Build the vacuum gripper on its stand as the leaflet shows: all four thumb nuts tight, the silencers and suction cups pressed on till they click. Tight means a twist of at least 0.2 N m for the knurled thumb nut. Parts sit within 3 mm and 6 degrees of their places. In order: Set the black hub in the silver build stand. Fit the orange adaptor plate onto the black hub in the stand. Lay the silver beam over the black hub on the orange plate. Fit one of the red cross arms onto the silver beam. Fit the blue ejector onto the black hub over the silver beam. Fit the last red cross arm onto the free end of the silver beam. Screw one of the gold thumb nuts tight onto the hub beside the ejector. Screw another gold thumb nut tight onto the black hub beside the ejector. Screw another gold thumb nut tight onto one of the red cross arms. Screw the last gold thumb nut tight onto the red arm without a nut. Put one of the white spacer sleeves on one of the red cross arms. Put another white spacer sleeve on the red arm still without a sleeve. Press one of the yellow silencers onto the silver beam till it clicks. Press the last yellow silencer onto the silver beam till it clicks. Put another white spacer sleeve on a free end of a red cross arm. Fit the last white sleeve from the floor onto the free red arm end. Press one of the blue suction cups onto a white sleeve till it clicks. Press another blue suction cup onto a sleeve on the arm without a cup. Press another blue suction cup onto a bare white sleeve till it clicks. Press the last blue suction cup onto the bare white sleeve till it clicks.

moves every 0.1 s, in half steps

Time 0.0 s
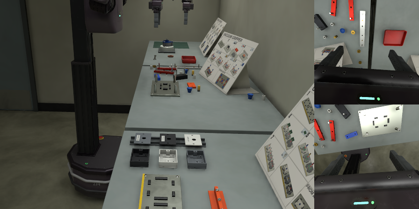C521 R502554686500600500491500400110e440474643 L549561781500600500509500600110e490479828

R498498501 L498498501
hold
R498498499 L497500503
R498496494501504498500
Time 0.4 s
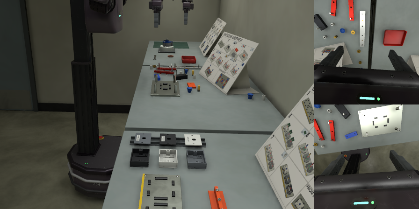C521 R502554686500600500490500400110e439474643 L549561781500600500509500600110e490479828

R499494490501506498500
R498494484501506498500e489498499
R499492480503508497500e482498497
R497490476503510495500e481504493
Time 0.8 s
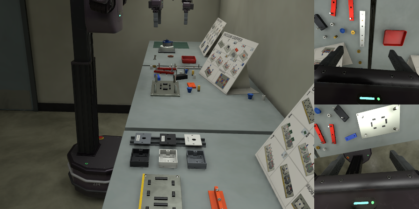C521 R502553681503600502484503401110e436475641 L549561781500600500509500600110e490479828

R499490473503512495500e479506491
R498490469505514495500e475508490
R497488468507514494500e472510487
R496488464509514493500e469514486
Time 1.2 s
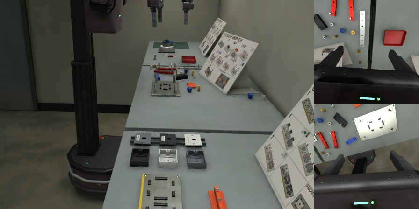C521 R502551674507600506474508404110e429477638 L549561781500600500509500600110e490479828

R494490462509516495500e469516486
R492492465509516495500e469520486
R492494465510516493500e467524484
R493498467514516492500e466528482
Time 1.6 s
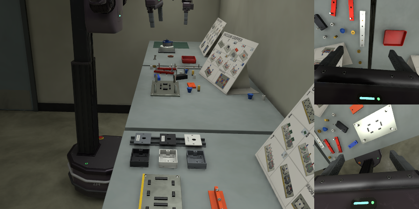C521 R501549666513598514463518409110e420483634 L549561781500600500509500600110e490479828

R491500469515516494500e468532482
R490504472515516496500e472536481
R492506477517514495500e474540482
R496510485519512495500e476542482
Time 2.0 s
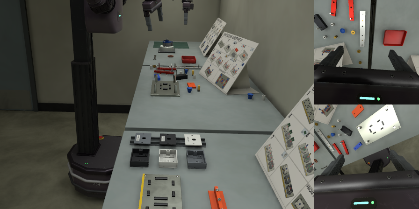C521 R500551660520595526454532417110e413492629 L548561781500600500509500600110e490479828

R495514491521510494500e483548482
R497516497521506494500e488554480
R499520504522504496500e497554482
R504520513520502499500e507554481
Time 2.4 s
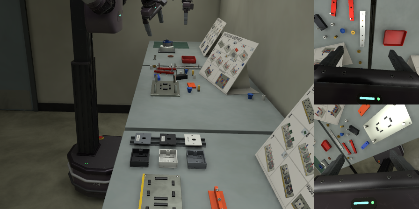C521 R500555659524588541452547426110e409504625 L548561781500600500509500600110e490479828

R508522521520500499500e514556482
R510522528520496497500e519556484
R510520537518494497500e523556485
R512518542516492500500e536554486
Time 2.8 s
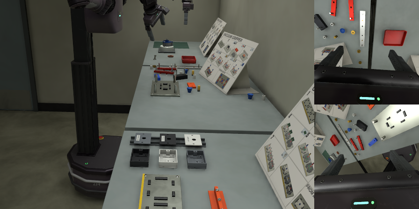C521 R503560665524581554455558432110e411516622 L549561781500600500509500600110e490479828

R515518548516488500500e544548488
R516516552513486501500e552538492
R516514556508484500500
R515512556506482500500
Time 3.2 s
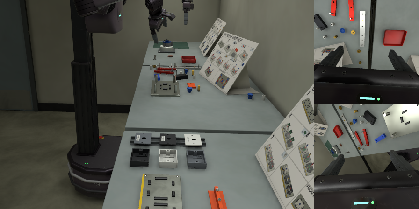C521 R507564677517576563463564433110e421524620 L549561781500600500509500600110e490479828

R514510556504482501500e562518499 Le503502495
R511508553501482502500e557502503
R509504554496480501500e564494505 L496498501
R507506548492480500500e562488506
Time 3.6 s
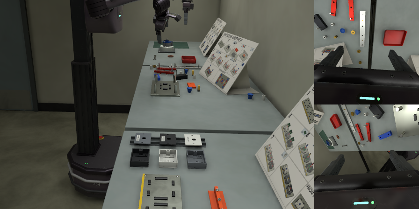C521 R510566687506576565472563428110e433526620 L549561781500600500509500600110e490479828

R507508540490482501500e557478511
R507506531488484501500e556474514
R504504524486484502500e552466515
R502504516484486500500e544460517
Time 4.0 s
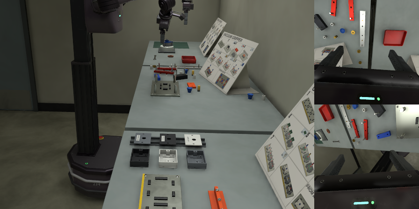C521 R512567693497582557481556419110e444520623 L549561781500600500509500600110e490479828

R504504507481488499500e538458517
R504502499479490500500e534452520
R504500491477494500500e529448521
R504498484477496498500e523448523
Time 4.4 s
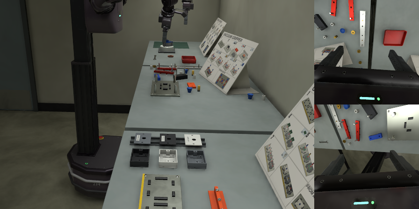C521 R513568692494590543487542410110e451510626 L549561781500600500509500600110e490479828

R504496478477496498500e519448524
R505494472477498498500e515448525
R505492467479500498500e508450523
R505488465479502498500e504452524
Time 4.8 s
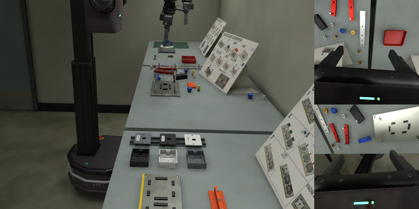C521 R515567685495596527488526404110e452499631 L549561781500600500509500600110e490479828

R504486463479502498500e502456522
R502484464481502497500e500458523
R502484464482504497500e498460521
R501484465483504498500e497466519
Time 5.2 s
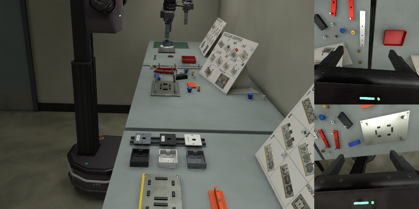C521 R516564677497599513486512402110e451490635 L549561781500600500509500600110e490479828

R499482467485504498500e499470519
R500482471487506497500e497472518
R499484475489504497500e496476516
R498486478491504498500e498480515
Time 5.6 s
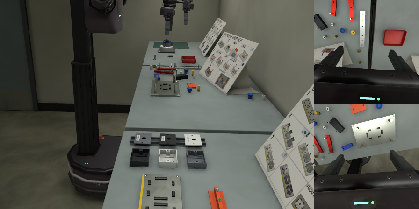C521 R517560670499600504483503401110e449484638 L549561781500600500509500600110e490479828

R497488482494504500500e501484512
R499492488494502500500e503488510
R498496492e504492507
hold
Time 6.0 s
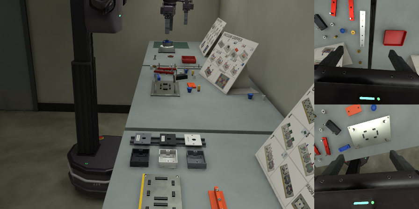C521 R517559667500600500482500402110e448481639 L549561781500600500509500600110e490479828

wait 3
R497496503
R495496504
R495496504
hold
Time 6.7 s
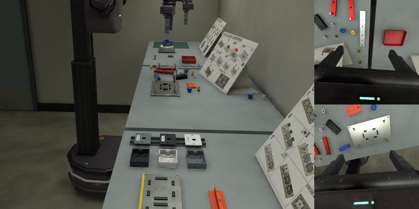C521 R516559667500600500482500402110e447481639 L549561781500600500509500600110e490479828

hold
R500492500499502498488 L497500503500516500496
R505488495499502498479 L496502501500534500490
R516490481 L496508499500548500500
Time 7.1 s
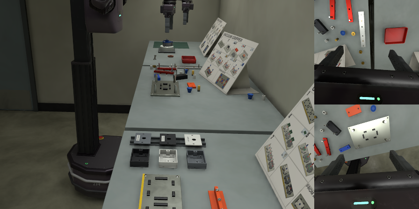C521 R517557667500600500481500402103e447481639 L548562781500600500522500598110e489478828

R528498467500500500479 L494516500500558500482
R539504454 L494520500500562500500
R542508449 L491522498499560498482
R529514461 L487520497499554498500e505510505
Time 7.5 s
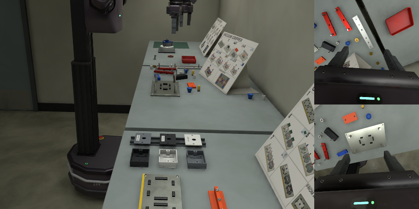C521 R525558657500600501481501402082e452481641 L547566780500600500563500578084e489478828

R513520480498498499500 L485516498500544500500e505508503
R502514493 L487508499500526500500
R498502501499500498497
R497498503500500500497
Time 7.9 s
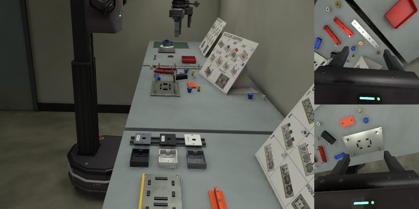C521 R527561654500600500482500402082e453482641 L545568780500600501578499562084e489479829

R499498502
hold
R499498502500502500497
hold
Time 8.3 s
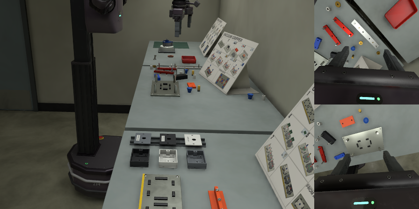C521 R528561654500600500481500402079e454482641 L546568780500600501578500563084e489479829

hold
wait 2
L497498503
L495498504
hold
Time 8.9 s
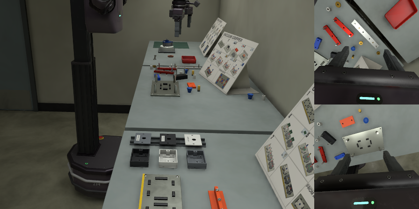C521 R528561654500600500481500402079e454482641 L545568780500600501578499563084e489479829

hold
hold
B501498500
B502490501
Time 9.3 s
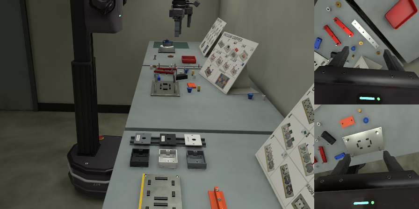C521 R528561654500600500481500402079e454482641 L545568780500600500578500563084e489479829

B504480503
B507470505
B510461506
B511453507
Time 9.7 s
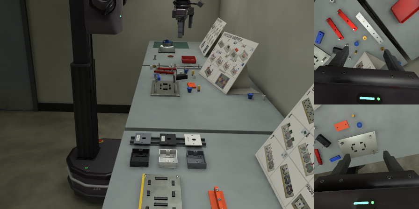C521 R531561641500600500483500402079e457482629 L547568767500600500577500564084e490479817

B512448508
B513446508
B514445508
B513445508
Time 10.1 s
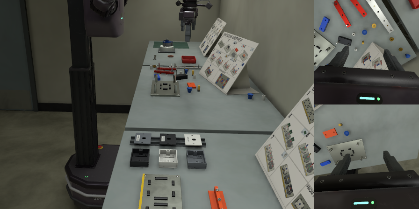C521 R538561619500600500485500401079e464482606 L550568745500600501575499566084e492479795

B512448508
B511453507
B510460506
L498500509498500500500 B508468505
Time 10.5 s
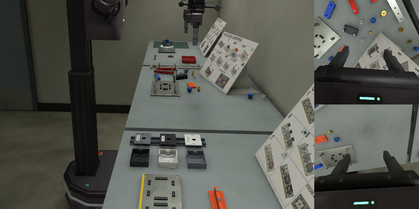C521 R544562600500600500487500401079e470482585 L553568727500600501574499567084e494479775

B505477504
B503488502
L495498505
hold
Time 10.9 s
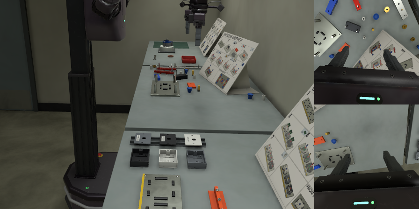C521 R545561597500600500488500401079e472482579 L554568724500600500574500568084e495479770

hold
hold
hold
hold
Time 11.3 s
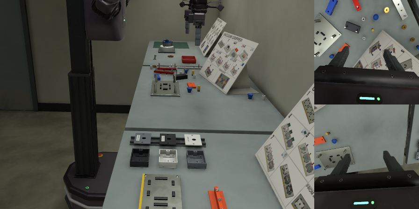C521 R545561597500600500488500401079e472482579 L554568724500600500574500568084e495479770

hold
hold
hold
L483514497500516500497e509512504
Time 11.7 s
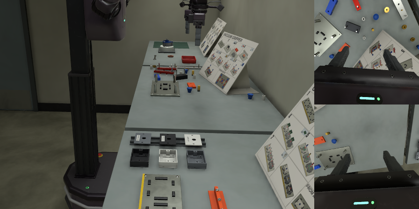C521 R545561597500600500488500401079e472482579 L554568724500600500575500567084e495479770

L471532488500532500492e513522512
L464548485500548500500e515524511
L464554483500562500488e518530510
L466556485500568500500e520530506
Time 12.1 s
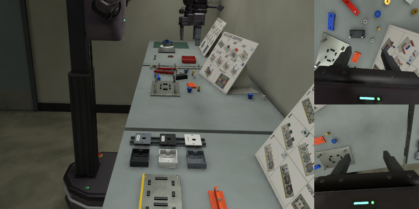C521 R545561597500600500488500401079e472482579 L547579720500600500595500532072e498484773

L471554486500570500496e521534504
L475552487500568500500
L479552488498568500497
L482552490498568498500e522530496
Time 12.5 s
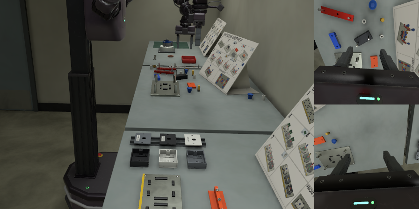C521 R545561597500600500488500401079e472483579 L542592717500600500598500479065e501489773

L483550489500568498497e521530494
L484550491500568500500e520524486
L486552491500570500500e521532492
L486552493500568498500e521536492
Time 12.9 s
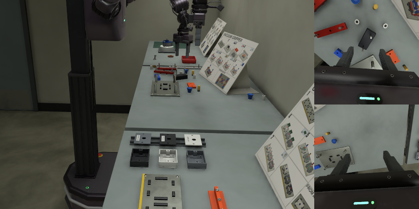C521 R545561597500600500488500401079e472482579 L539603714500600500573500432062e506496771

L489552494500564498496e521540492
L491548494500552500500e519536492
L493538495500536500500
L496520499500520500500
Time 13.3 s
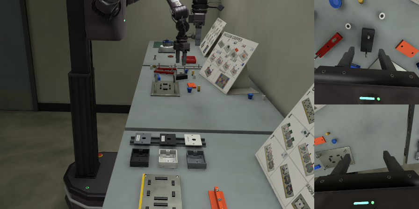C521 R545561597500600500488500401079e472482579 L538613713500600500545501411058e509503770

hold
hold
hold
L498518502
L498538502
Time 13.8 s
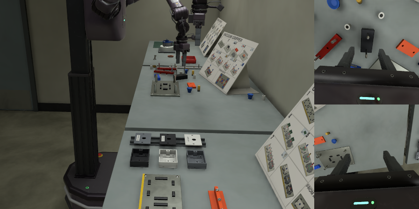C521 R545561597500600500488500401079e472482579 L538615713500600500544500410058e510504769

L498550502498498500500
L500554500e514550497
L500550500e512552500
L498542502500500498500e509536494
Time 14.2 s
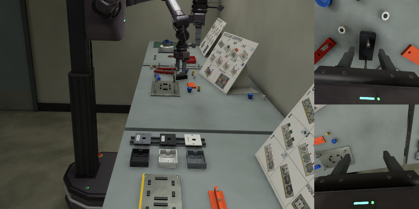C521 R545561597500600500488500401079e472482579 L538626713499600500545500411058e513513768

L496534503
L496528501
L498516502
hold
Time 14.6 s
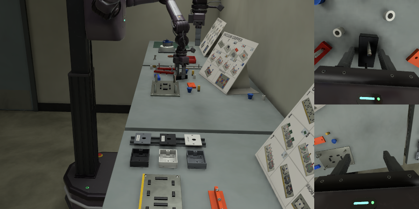C521 R545561597500600500488500401079e472482579 L538633713500600500545500411058e514517767

hold
L498498500500498500460
L498498500500498500460
L496498501500500500460
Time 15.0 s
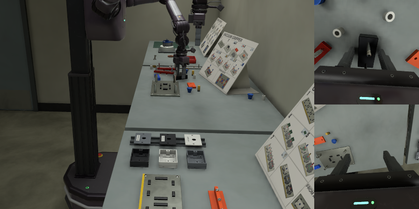C521 R545561597500600500488500401079e472482579 L538633713500600500546500411058e514517767

hold
hold
hold
L498500502500500500460
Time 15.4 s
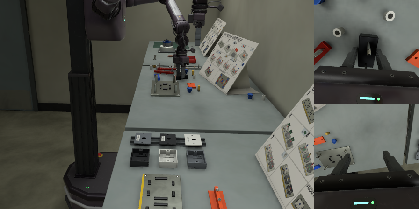C521 R545561597500600500488500401079e472482579 L538633713500600500546500411040e514517767

L498500502500500500460
hold
hold
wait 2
L498478502
